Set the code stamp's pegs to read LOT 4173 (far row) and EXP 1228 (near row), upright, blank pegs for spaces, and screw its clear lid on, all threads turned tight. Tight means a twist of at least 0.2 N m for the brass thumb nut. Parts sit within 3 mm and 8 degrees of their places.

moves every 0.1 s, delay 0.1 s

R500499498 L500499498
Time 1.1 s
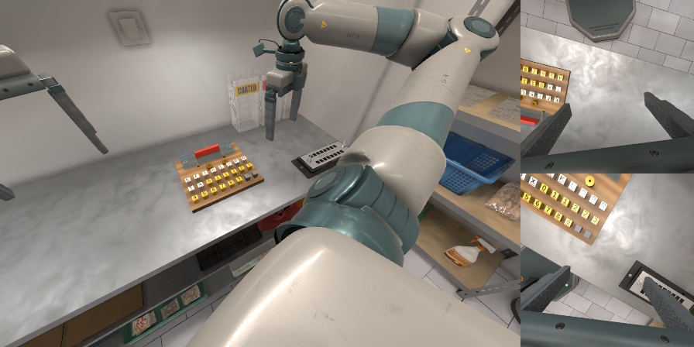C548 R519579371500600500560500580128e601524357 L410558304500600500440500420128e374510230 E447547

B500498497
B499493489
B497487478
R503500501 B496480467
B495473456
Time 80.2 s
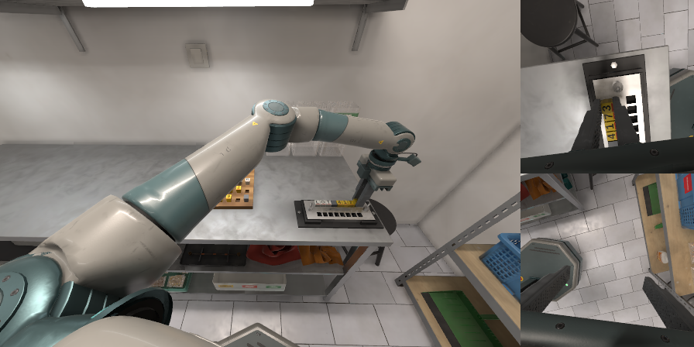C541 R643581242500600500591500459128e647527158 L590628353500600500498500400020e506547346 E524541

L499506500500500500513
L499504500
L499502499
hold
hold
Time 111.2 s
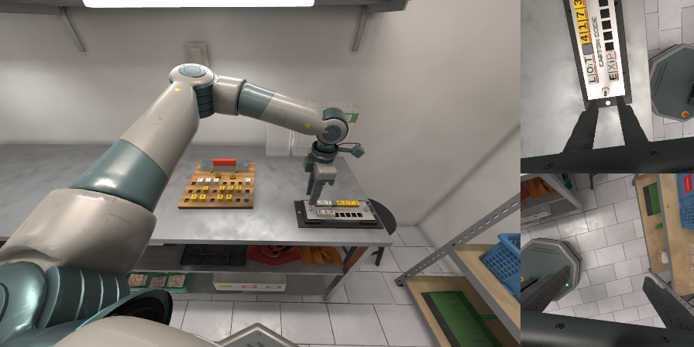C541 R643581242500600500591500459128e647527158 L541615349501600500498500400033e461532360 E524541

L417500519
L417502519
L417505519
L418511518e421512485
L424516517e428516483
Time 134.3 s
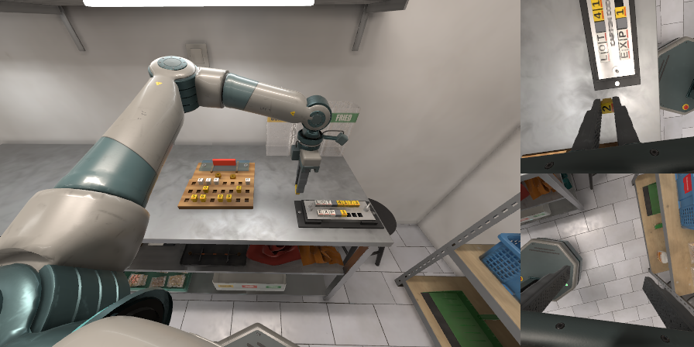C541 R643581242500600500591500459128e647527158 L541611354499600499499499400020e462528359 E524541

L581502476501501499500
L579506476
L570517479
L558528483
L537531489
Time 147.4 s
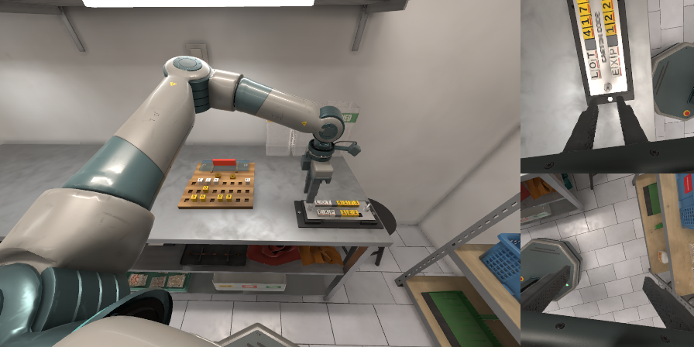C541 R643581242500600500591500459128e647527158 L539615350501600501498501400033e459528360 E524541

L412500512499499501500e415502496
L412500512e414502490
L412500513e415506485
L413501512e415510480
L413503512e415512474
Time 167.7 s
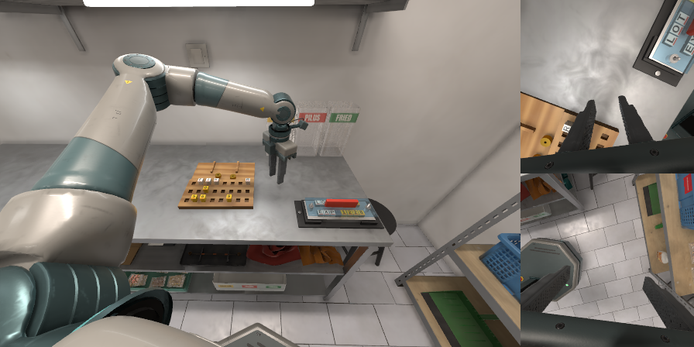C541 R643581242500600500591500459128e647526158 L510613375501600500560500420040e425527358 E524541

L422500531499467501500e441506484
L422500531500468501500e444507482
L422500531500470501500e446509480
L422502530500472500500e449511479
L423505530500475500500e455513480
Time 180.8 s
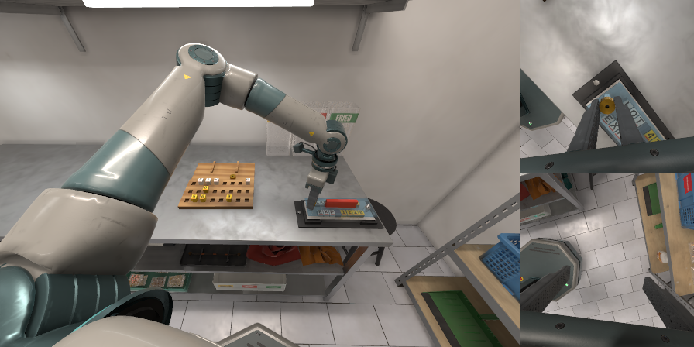C541 R643581242500600500591500459128e647527158 L546624348501600500551500586026e468523357 E524541

L499504500
hold
L498503499
L498502499
L498501499500500500500
hold
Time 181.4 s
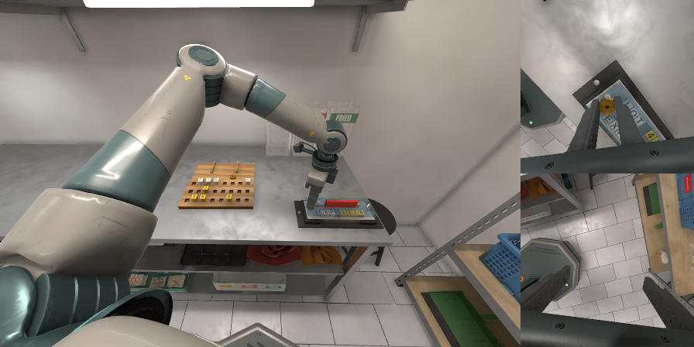C541 R643582242500600500591500459128e647527158 L546624348501600499551500586026e468523357 E524541

hold
hold
L499499499
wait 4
L499499499500517500500
L499499499500535499500
L499499500500554499500
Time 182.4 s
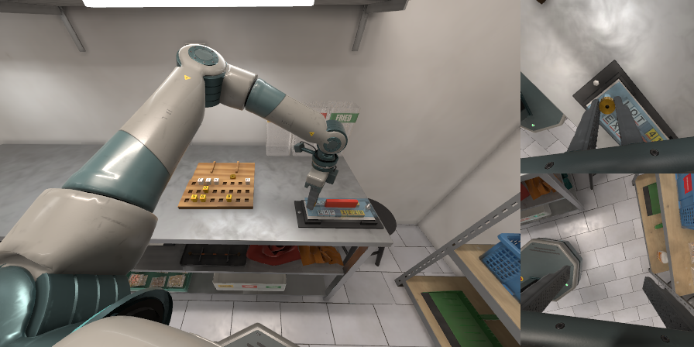C541 R643581242500600500591500459128e647527158 L546624348500600499564500577026e467524357 E524541

L499499500500565499500
L499499500501572499500
L499499500501575499500e497513504
L499499499500576499500
L499499499500576498500
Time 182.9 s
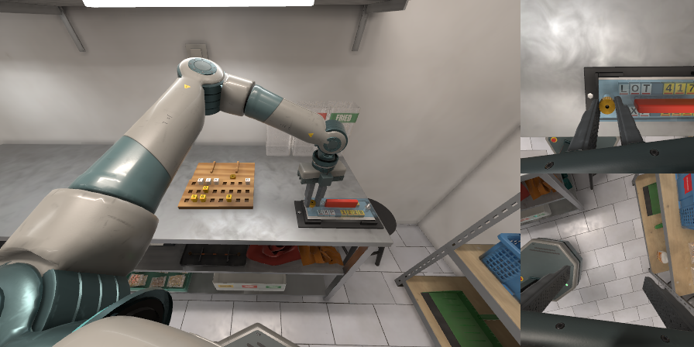C541 R643581242500600500591500459128e647527158 L546624348500600499600500490026e466530359 E524541

L499499499500576498500
L499499499500577498500e497512503
L499499499500577498500
L499499499500577498500
L499499499500576498500
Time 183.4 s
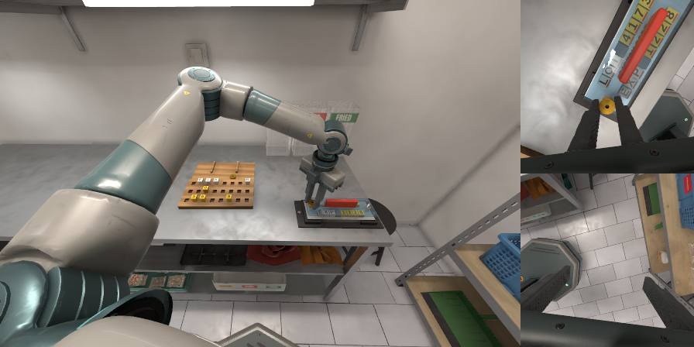C541 R643581242500600500591500459128e647527158 L546624348500600499549499413026e465533360 E524541

L499499499500576498500e500510502
L499499499500576499500
L499499499500577499500
L499499499500577499500
L499499499501577499500
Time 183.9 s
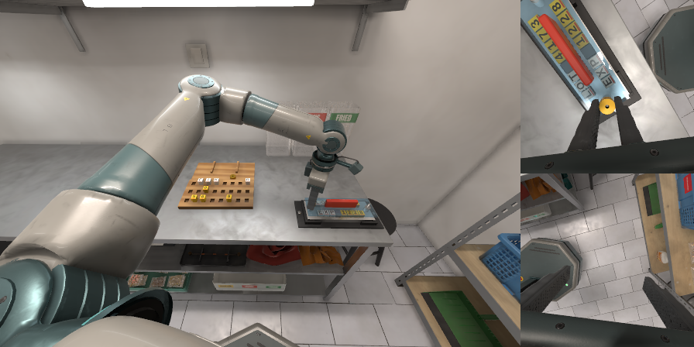C541 R643582242500600500591500459128e647527158 L546624348500600499437499422026e463538361 E524541

L499499499501577499500e501508501
L499499499501577499500
L499499499501577499500
L499499499501577498500
L499499499500577498500e499507501
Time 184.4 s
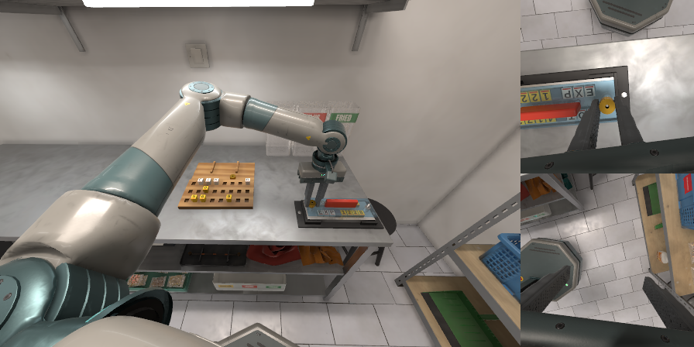C541 R643582242500600500591500459128e647527158 L546624348500600499400500508026e463541362 E524541

L499499499500576499500
L499499499500576499500
L499499499501575499500
L499499499501566498500
L499500500501554499510
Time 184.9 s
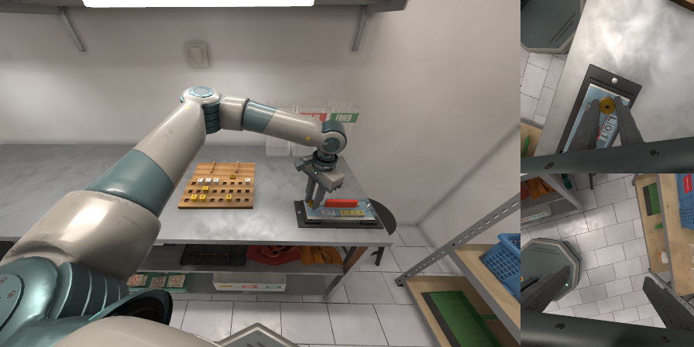C541 R643582242500600500591500459128e647527158 L546624348501600499458501591026e463544362 E524541

L499500500500535500500e501501500
hold
hold
L499499499500499500500
L498498499500484500500
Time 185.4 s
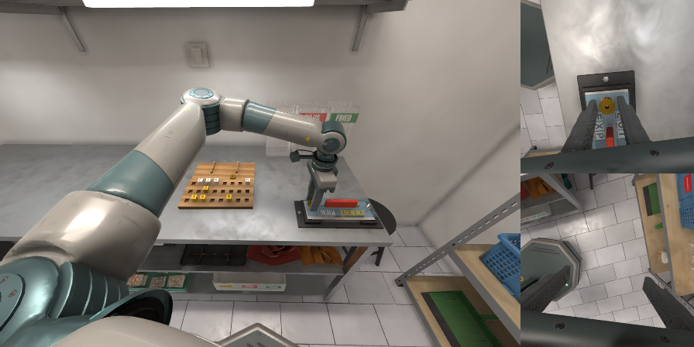C541 R643582242500600500591500459128e647527158 L546624348501600499496501600036e463544362 E524541

L498498499500466500500
L499499500500448500500
L499499500500436500500
L499499500500430501500e503495499
L499499499500427501500
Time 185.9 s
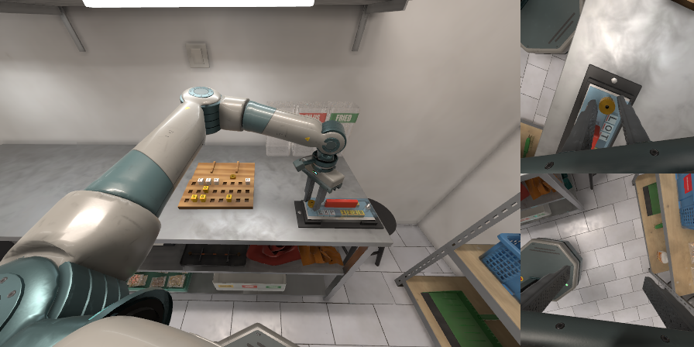C541 R643582242500600500591500459128e647527158 L546624348501600500434501575036e463543362 E524541

L499499499499426500500
L499499499499426500500e501493499
L498499500499426500500
L499499500500426500500
L499499500500426501500
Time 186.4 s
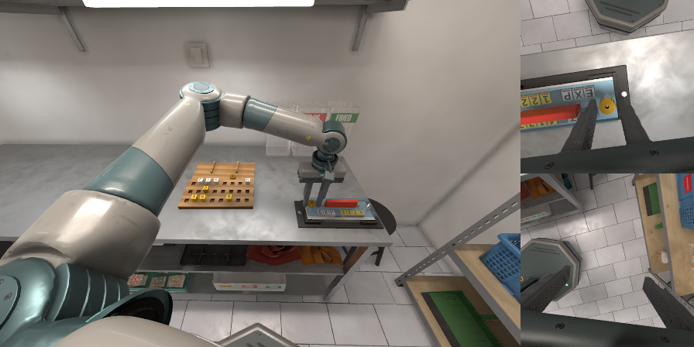C541 R643581242500600500591500459128e647527158 L546624348500600499400500491036e463541362 E524541

L499499499500426500500e504492498
L499499499499426500500
L499499499499426500500
L498499499499426500500
L498499500500426500500e503491498
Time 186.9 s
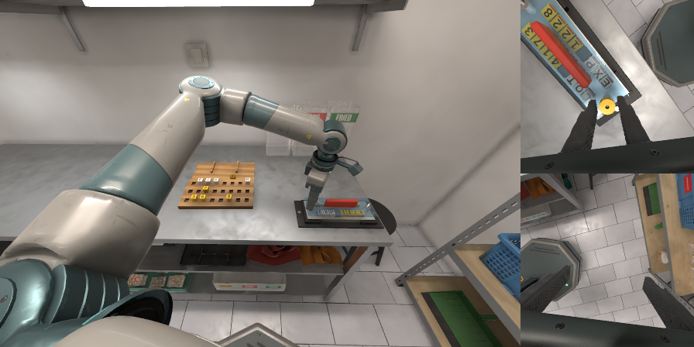C541 R643581242500600500591500459128e647527158 L546624348500600499467499406036e464537361 E524541

L499499500500426500500
L499498499500426501500
L499499499499426501500
L499498499499426500500e504489497
L499499500500426500500
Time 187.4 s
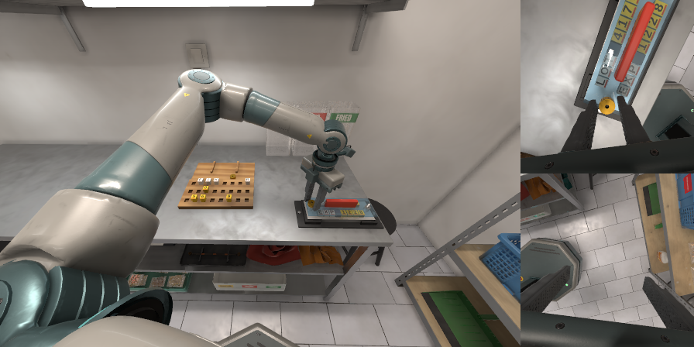C541 R643581242500600500591500459128e647527158 L546624348500600499556499417036e464534361 E524541

L498499500500426500500
L499499499500426501500
L499499499499425501500e506488496
L499499500499424501500
L499499500500423500500
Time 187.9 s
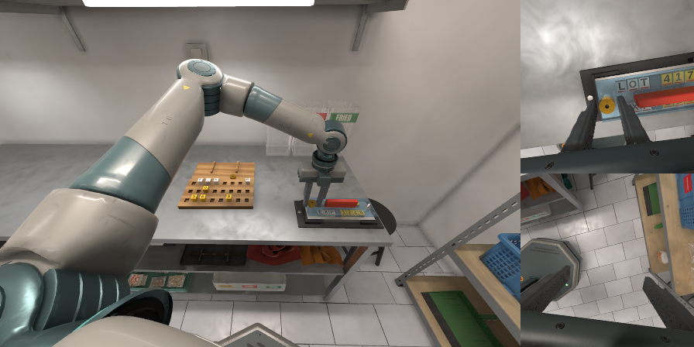C541 R643581242500600500591500459128e647527158 L546624348500600499598500518036e466528359 E524541

L499499500500424500500
L498499499500433501500
L499498500500446500464
L499499499500465500500
L499499500500482500500
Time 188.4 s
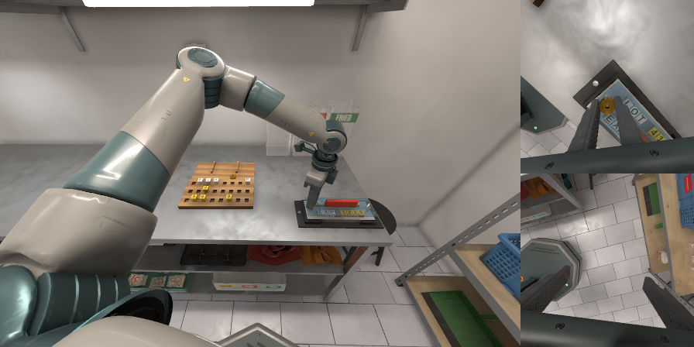C541 R643581242500600500591500459128e647527158 L546624348501600500549500587025e467524357 E524541

hold
hold
hold
hold
L499499499500517500500
L499499499500535500500e500506502
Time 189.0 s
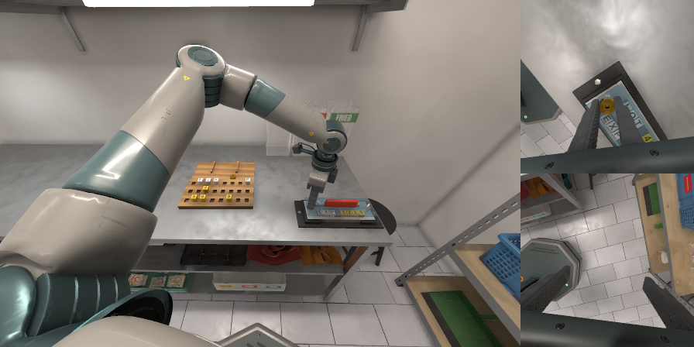C541 R643581242500600500591500459128e647527158 L546624348501600499545500589025e467524357 E524541

L499499499500554499500
L499499499500566499500
L499499499500573499500
L499499499501576499500e497513504
L499499499500576499500
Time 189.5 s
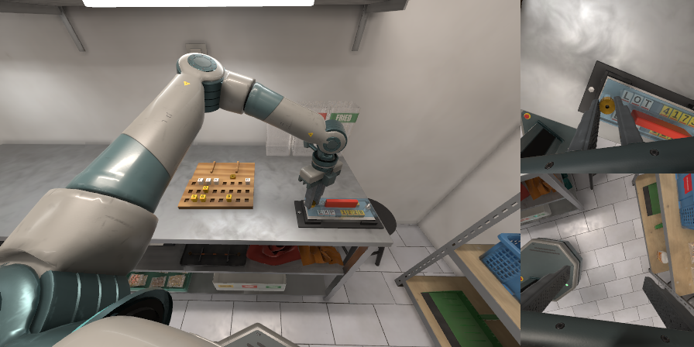C541 R643581242500600500591500459128e647527158 L546624348500600499596500529025e466529359 E524541

L499499499500576499500
L499499499500575499500
L499499499500575498500
L499499499500574498500e497511503
L499499499500574498500
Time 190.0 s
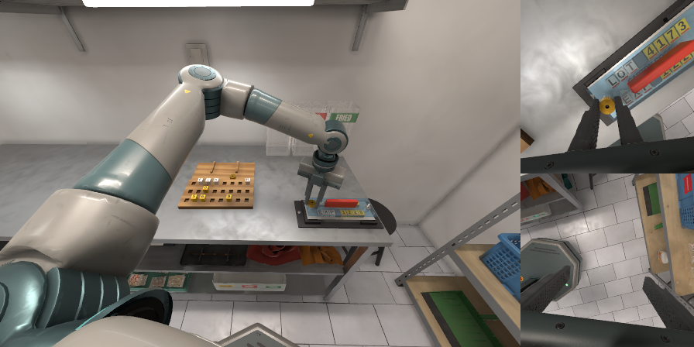C541 R643581242500600500591500459128e647527158 L546624348500600499572500431025e465533360 E524541

L499499499500574499500
L499499499500574499500
L499499500500574499500
L499499500500574499500e498510502
L499499500500574499500
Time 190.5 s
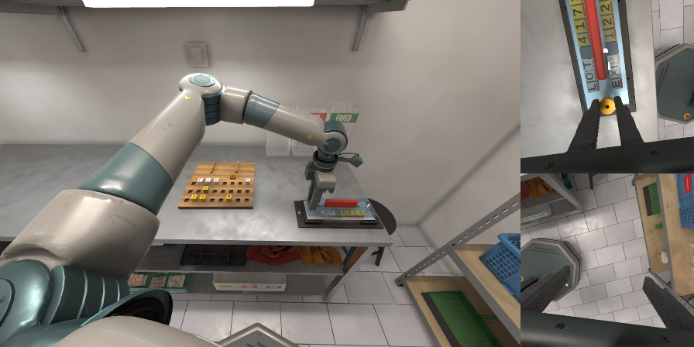C541 R643582242500600500591500459128e647527158 L546624348500600500487500401025e464537361 E524541

L499499500500574499500
L499499500500574499500e500507501
L499499500500574499500
L499499500500574499500
L499499500500574499500
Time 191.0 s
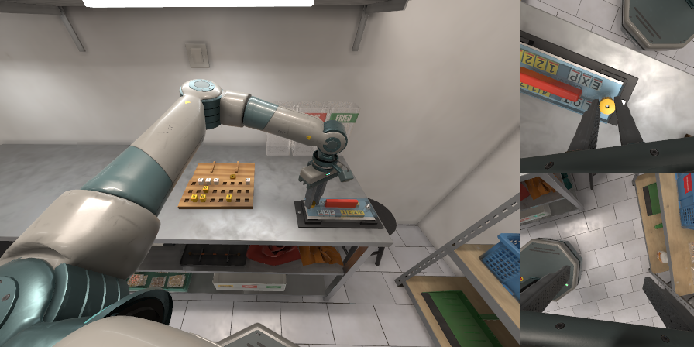C541 R643582242500600500591500459128e647527158 L546624348500600499404500471025e464541362 E524541

L499499500500574499500
L499499500500574499500e499506501
L499499499500574499500
L499499499501575499500
L499499499500573498500
